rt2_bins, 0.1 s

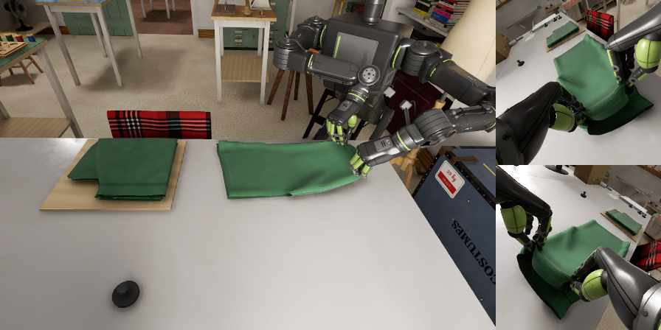R 420 166 75, 9 22 -97, 94 -35 1, 0, tips 16 33 123, 21 46 124, 3 45 124, -11 44 120, -28 49 109. L 489 268 73, -18 -15 -97, -69 72 1, 2, tips 16 -38 124, 23 -53 126, 4 -58 123, -12 -61 120, -27 -51 109. Base. Camera 1202 419 618, -58 -49 -66, -67 75 3

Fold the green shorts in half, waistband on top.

0 128 128 126 128 128 128 255 128 128 128 128 128 128 128 128 128 128 128 128 128 128 128 128 128 126 128 128 128 255 128 128 128 128 128 128 128 128 128 128 128 128 128 128 128 128 128 128
